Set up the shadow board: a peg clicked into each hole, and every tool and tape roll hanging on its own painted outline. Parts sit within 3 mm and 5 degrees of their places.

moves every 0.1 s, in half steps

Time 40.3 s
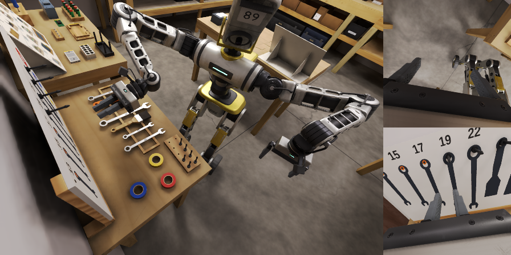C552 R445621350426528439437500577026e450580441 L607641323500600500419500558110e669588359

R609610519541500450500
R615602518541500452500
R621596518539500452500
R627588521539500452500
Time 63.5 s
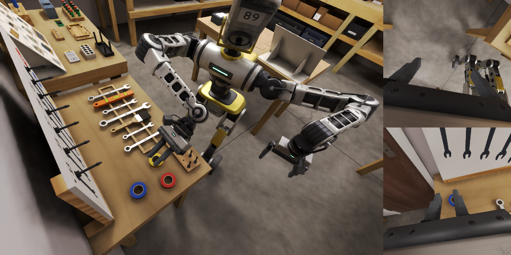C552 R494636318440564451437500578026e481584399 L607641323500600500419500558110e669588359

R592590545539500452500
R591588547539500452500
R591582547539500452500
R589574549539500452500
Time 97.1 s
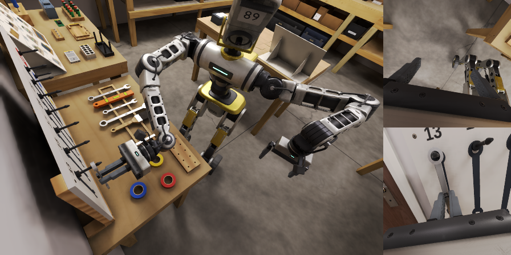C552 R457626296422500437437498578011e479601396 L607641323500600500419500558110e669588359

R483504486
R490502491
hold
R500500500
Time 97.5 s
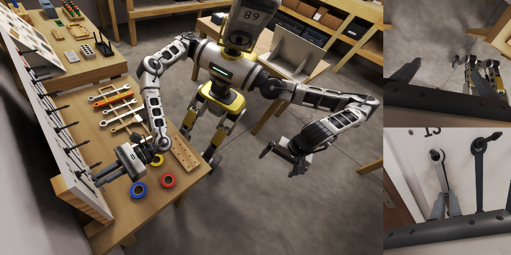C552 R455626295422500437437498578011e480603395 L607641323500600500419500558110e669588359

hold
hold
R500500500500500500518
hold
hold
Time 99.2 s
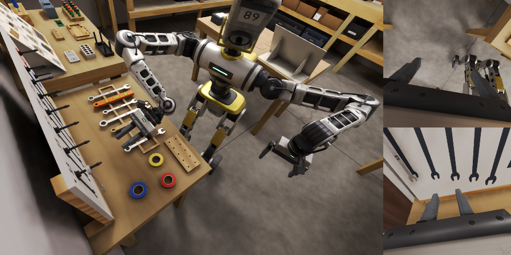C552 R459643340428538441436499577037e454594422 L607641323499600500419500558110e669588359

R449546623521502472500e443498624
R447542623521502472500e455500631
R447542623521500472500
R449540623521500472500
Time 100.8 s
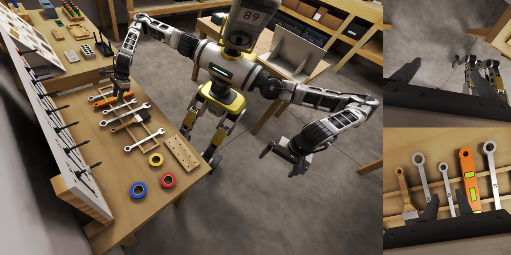C552 R432672420473594478437500577037e456609503 L607641323500600500419500558110e669588359

hold
hold
hold
R500498498
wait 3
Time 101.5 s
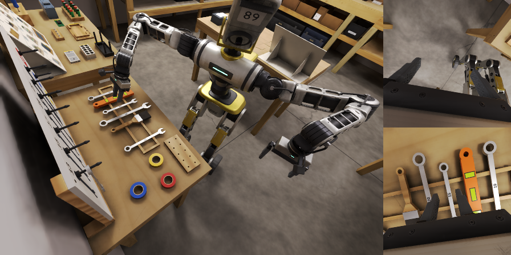C552 R432671420473594478437500577037e455609503 L607641323500600500419500558110e669588359

R500510500503500495500
R500522500509500488500
R501536502518500478500
R503542505526500469500
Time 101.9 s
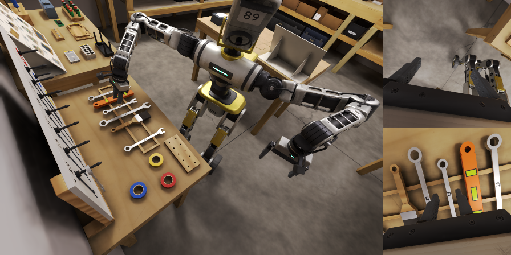C552 R432676420482597485437500577037e452607498 L607641323500600500419500558110e669588359

R503548505526500469500
R503552503520500476500
R503548503512500486500
R502536500
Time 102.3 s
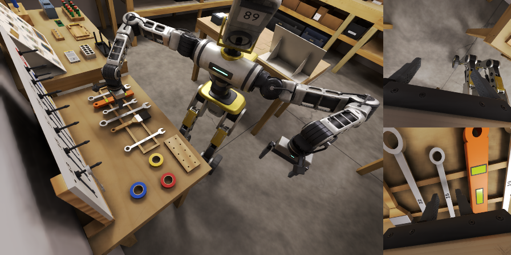C552 R432686421499600500437500577037e447605486 L607641323500600500419500558110e669588359

R500520500
R500510500500500500463
R500504500
hold
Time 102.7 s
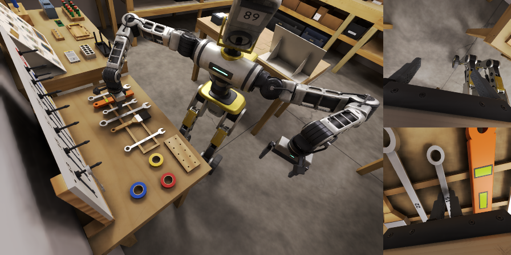C552 R433689421500600500437500577012e446605485 L607641323500600500419500558110e669588359

hold
R500496500
R501480496498500501500
R501460486495500505500
R502444449485500519500
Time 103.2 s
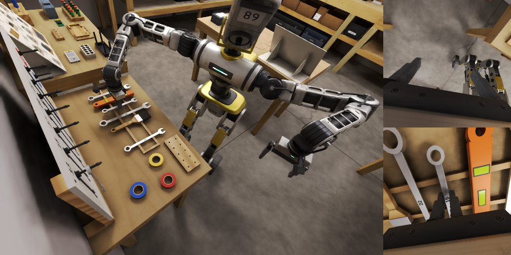C552 R433685420498600498437500577012e447605487 L607641323500600500419500558110e669588359

R505434413473500533500
R510434385468500539500
R514436376465500543500
R521438373465500541500
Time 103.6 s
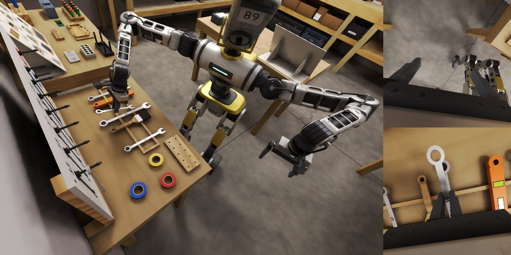C552 R434672398471593477437499577012e445602480 L607641323500600500419500558110e669588359

R527438375466500539500
R529438375468500537500
R531438376471502536500
R533436376471502536500
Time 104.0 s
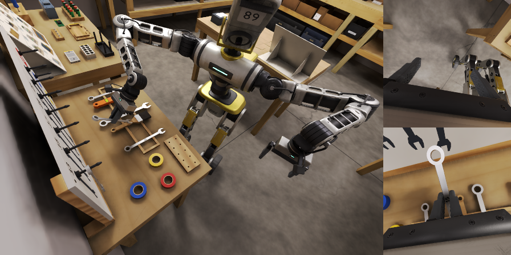C552 R441658371448574458437500578012e443598458 L607641323500600500419500558110e669588359

R534434379468500537500
R535432381468500537500
R535428383468500537500
R535426385467500541500e546496390
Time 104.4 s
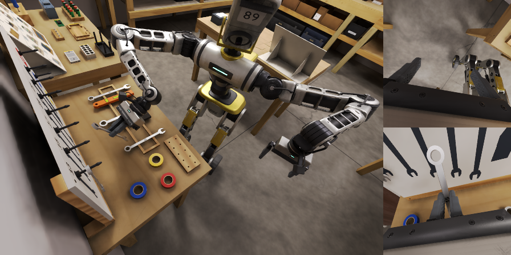C552 R448644345431545444437501578012e448597433 L607641323500600500419500558110e669588359

R534424389467500543500e554494396
R530426396467498543500
R522432409468498539500
R504454433479500526500
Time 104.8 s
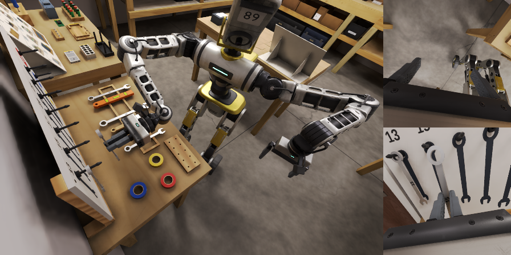C552 R455628322423508437437501577012e460597413 L607641323500600500419500558110e669588359

R490476458490500514500
R486490480
hold
hold
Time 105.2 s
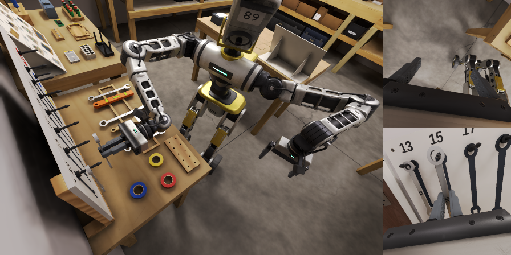C552 R453625317423500437437500577012e463598410 L607641323500600500419500558110e669588359

hold
hold
R491500496501500502500
R482500489
R474502481501500502500
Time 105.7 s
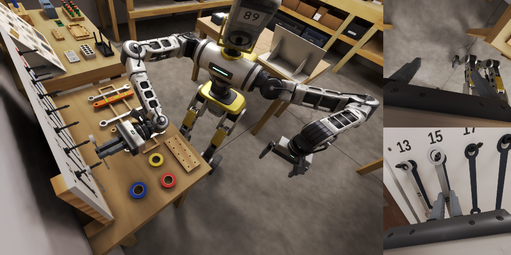C552 R451625315423500437437499577012e463598410 L607641323500600500419500558110e669588359

R469502474502500500500
R469504474
R474504479
R482504487
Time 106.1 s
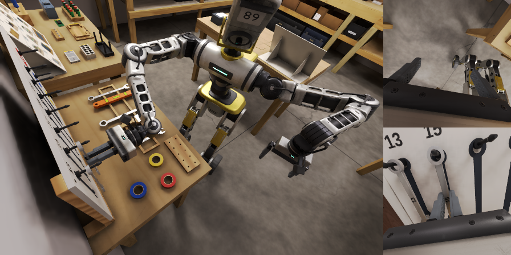C552 R445626310422500437437498578012e464600408 L607641323500600500419500558110e669588359

R489504493
hold
hold
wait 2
R500500498500500500517
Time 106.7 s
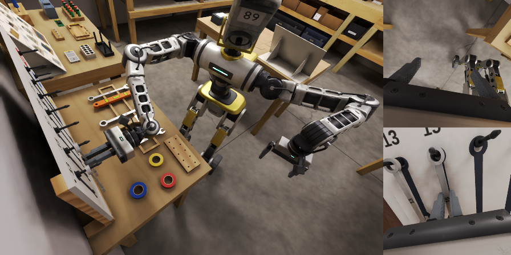C552 R444627309423500437437498577012e464601408 L607641323500600500419500558110e669588359

hold
hold
hold
R505500505
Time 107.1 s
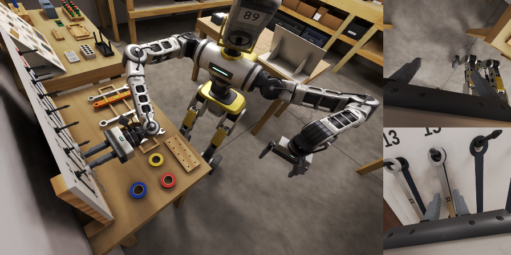C552 R444627309423500437437498577029e464601408 L607641323500600500419500558110e669588359

R524500520
R546502540500500498500e491486510
R562518565509500488500e482480522
R566536584521500474508e476482529
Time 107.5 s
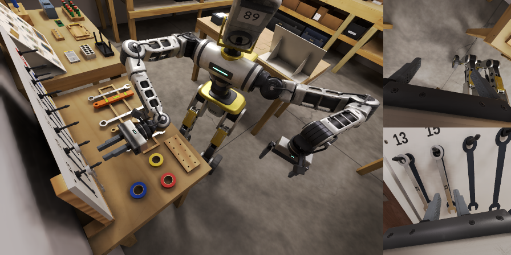C552 R454629320423508437436499577029e462598410 L607641323500600500419500558110e669588359

R555556594532502463500e467490541
R544568597536502453500e466498545
R537582600539502450500e462506553
R533588601539500450500e464514555
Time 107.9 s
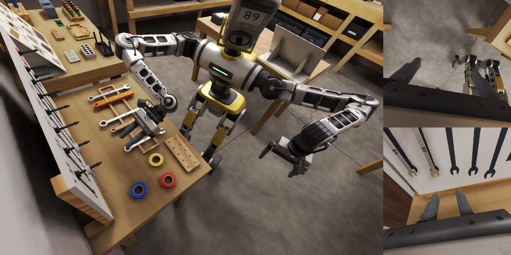C552 R464644341432548444436499577037e454598420 L607641323499600500419500558110e669588359

R528592602541500450500e465520557
R528592597541502450500e470520554
R524586588539502450500
R522578578537500451500
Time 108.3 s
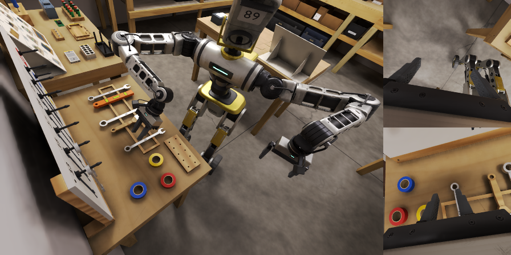C552 R469663360456582464437500577037e448602432 L607641323499600500419500558110e669588359

R517564558530500462500
R510550535521500474500
R504526517512502486500
hold
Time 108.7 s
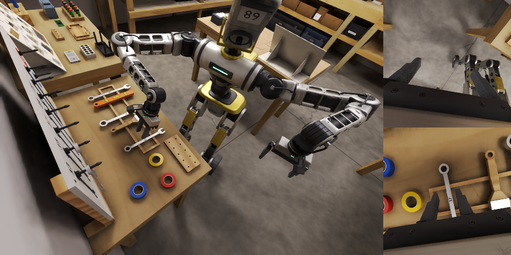C552 R471671367470592475437500578037e446606438 L607641323500600500419500558110e669588359

R500500500500500500500
hold
hold
R500510500505500495500
R498522500512500486500
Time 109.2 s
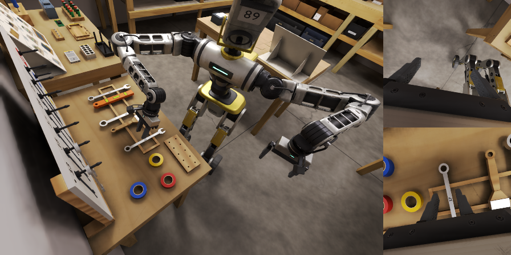C552 R471672367471593477437500578037e446606437 L607641323500600500419500558110e669588359

R500534500521500474500
R503542503527500465500
R505548503527500465500
R505552503524500471500
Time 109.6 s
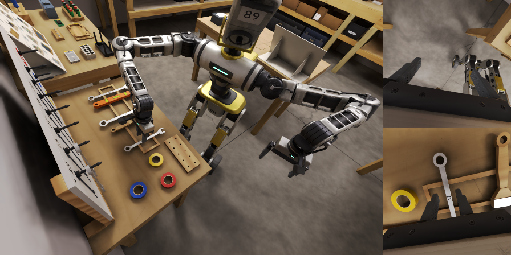C552 R471681368492599494437500578037e447610435 L607641323500600500419500558110e669588359

R503548503514498483500
R501538502
R500522502500500500500
R500512500500502500463
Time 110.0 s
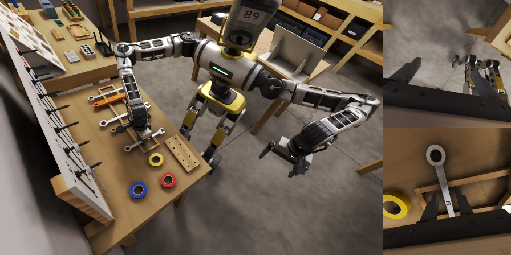C552 R472689368500600500436500577037e448615433 L607641323500600500419500558110e669588359

hold
hold
hold
R500496500500500502500
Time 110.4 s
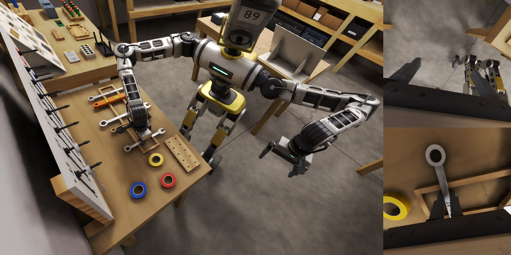C552 R472689368500600500437500578013e448615433 L607641323500600500419500558110e669588359

R499478498497500503500
R494456492494500507500
R484440482483500520500e495462505
R475430469471500536500
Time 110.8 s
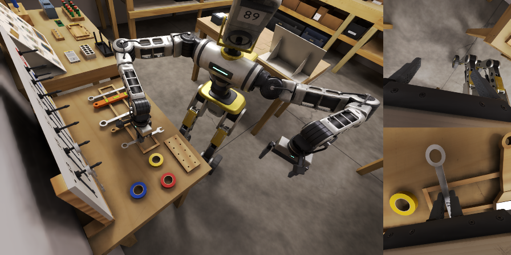C552 R469680365489599491437500578013e447611434 L607641323500600500419500558110e669588359

R468426461465500543500
R465424456464500545500
R462422454464500545500
R462418452464500545500
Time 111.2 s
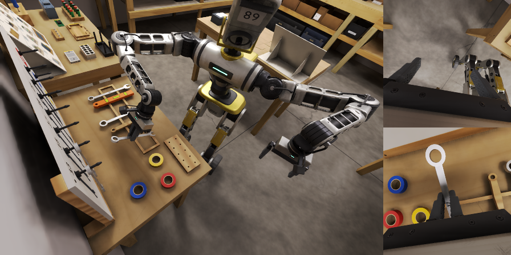C552 R462663356458584466437500578013e447603434 L607641323500600500419500558110e669588359

R461414449464500545500
R459414449462500544500
R459414451462500544500
R461416451464500547500e511480480
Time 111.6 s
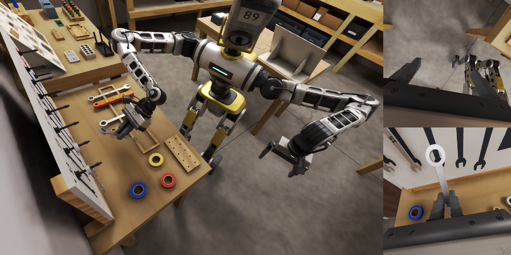C552 R453645345435554447437500578013e448599432 L607641323500600500419500558110e669588359

R462420452464500547500
R464424454464500545500
R464432460464500545500
R468440463467500541500
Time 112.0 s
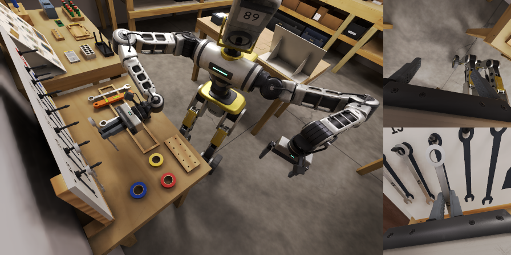C552 R445630336423514438437500578013e450598427 L607641323500600500419500558110e669588359

R473460469476500529500
R477476476486500517500
R484490488
hold
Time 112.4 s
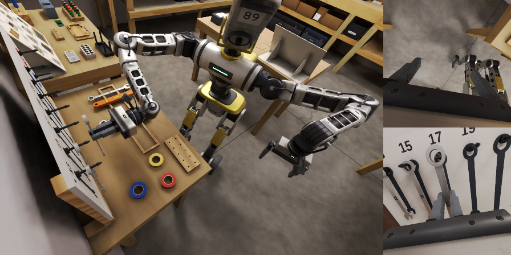C552 R441625331422500437437500578013e452599425 L607641323500600500419500558110e669588359

hold
hold
R491498494501500502500
R483498486
R476500480
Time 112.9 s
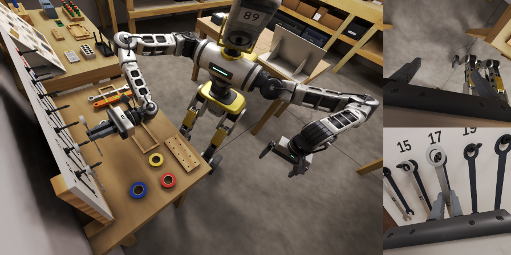C552 R439625330422500437437499578013e452599424 L607641323500600500419500558110e669588359

R471502474
R471502474
R474504479
R482506487
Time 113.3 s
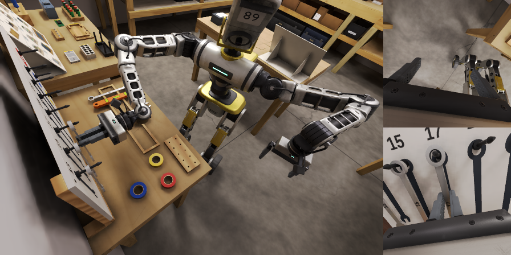C552 R434626325422500437437499578013e453600422 L607641323500600500419500558110e669588359

R489506493
hold
hold
hold
hold
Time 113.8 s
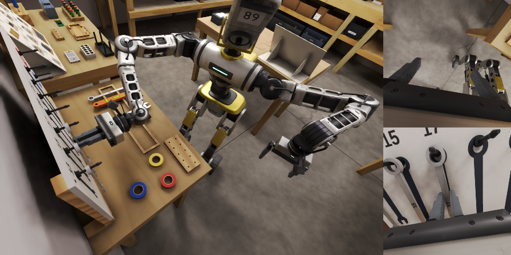C552 R432627324422500437437499578013e453601422 L607641323500600500419500558110e669588359

R500500500502500500517
hold
hold
hold
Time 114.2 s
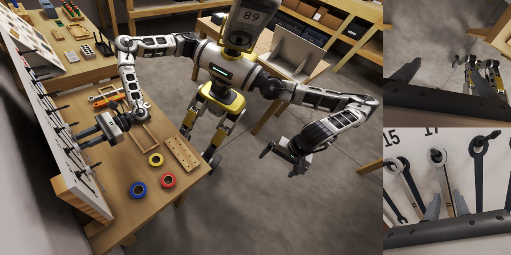C552 R432627324422500437437498578030e453601422 L607641323500600500419500558110e669588359

R503500503
R521500515e500490502
R541502535
R551508562503500497500
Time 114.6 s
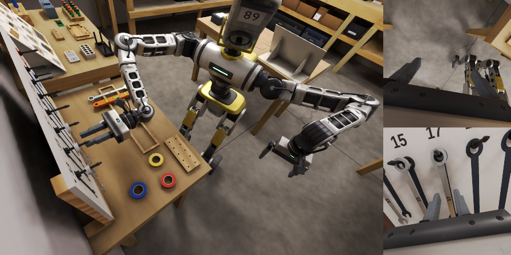C552 R438627329422500437437498578030e452599423 L607641323500600500419500558110e669588359

R545520585507500489508
R520536604515500481500
R493552614521502474500
R471558618524502471500e468494614
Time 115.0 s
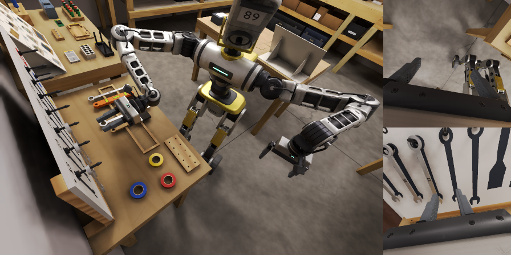C552 R441635351424519438437499578038e446599438 L607641323499600500419500558110e669588359

R461556618524500471500
R454550619521500472500
R450546618521500474500
R449542615521502474500
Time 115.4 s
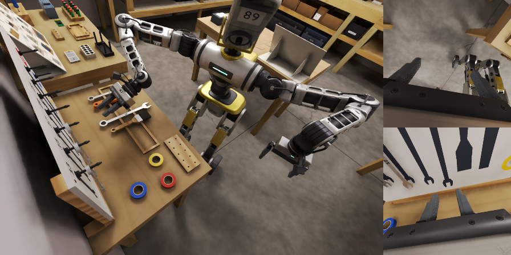C552 R431646377430543443437499577038e443600468 L607641323499600500419500558110e669588359

R449540615521502474500
R449540615521500474500
R449538617518500476500
R449538617518500476500
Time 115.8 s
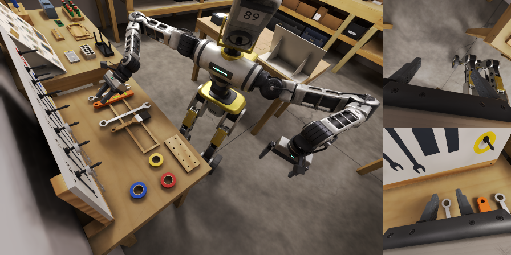C552 R420654401440563451437500577038e452606496 L607641323499600500419500558110e669588359

R450538618521500474500
R454540619523500473500e557536570
R460542620523500473500
R468546620524500471500
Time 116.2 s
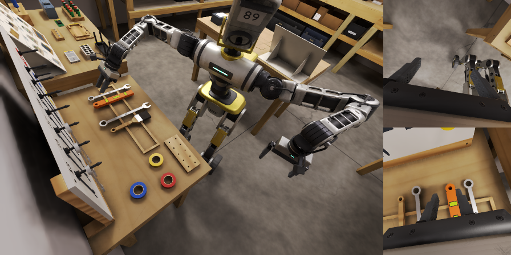C552 R411663427454581462437500578038e464614512 L607641323499600500419500558110e669588359

R476548614526500471500
R483542584520500478500
R490534551512500486500
R494520523506500493500
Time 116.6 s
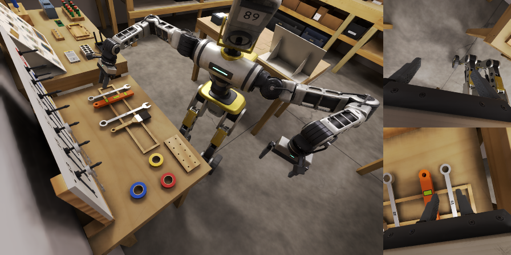C552 R407671443467590473437500578038e468614516 L607641323499600500419500558110e669588359

R498508508e499506498
hold
hold
R500510500506500493500
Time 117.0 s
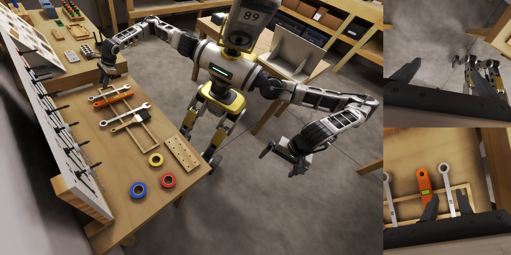C552 R407672443468591473437500578038e468615516 L607641323499600500419500558110e669588359

R500522500512500484500
R502534500521500474500
R503540503529500466500
R505548503532500463500
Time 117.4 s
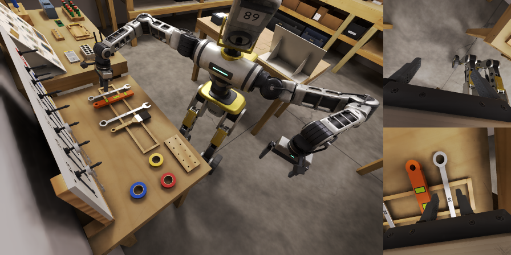C552 R408679443488599490437500578038e459610507 L607641323499600500419500558110e669588359

R505552503529500468500
R503546503517500482500
R501538502
R501524502
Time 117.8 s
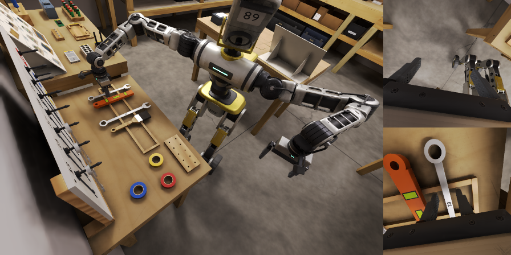C552 R409689444500600500437500578038e451607496 L607641323500600500419500558110e669588359

R500512500500500500462
hold
hold
R500500500
R500496500
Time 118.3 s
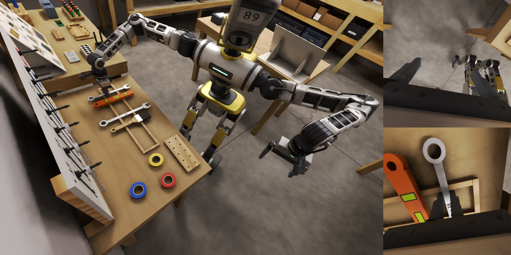C552 R409689444500600500437500578014e451608496 L607641323500600500419500558110e669588359

R500478498
R502454492497500503500
R508426467488500514500
R515408440477500525500
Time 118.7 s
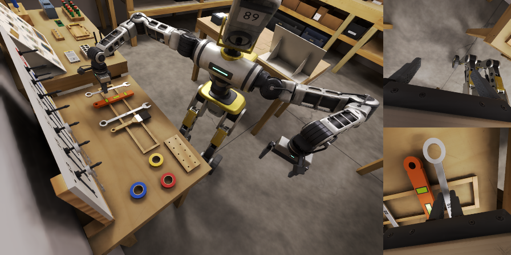C552 R410678439493600494437500578014e453608499 L607641323500600500419500558110e669588359

R521408415471500536500
R525416399467500541500
R529424390465500543500
R533428384465500541500
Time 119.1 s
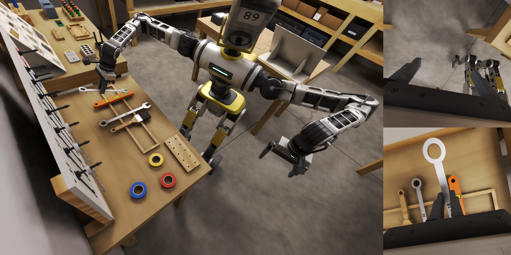C552 R415660418463588471437499578014e456608503 L607641323500600500419500558110e669588359

R533432382468500539500
R534436381468500537500
R534438379468500537500
R532440378470500538500e460468410
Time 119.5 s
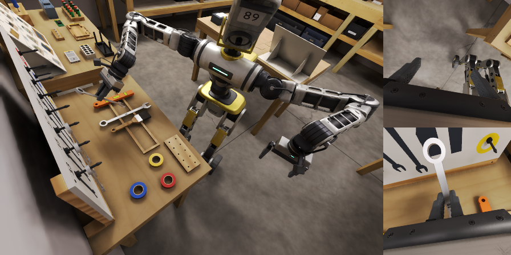C552 R423647392441566453437500578014e449605492 L607641323500600500419500558110e669588359

R532442378470500538500
R530440378468500539500
R529444382465500543500
R527446383462500544500
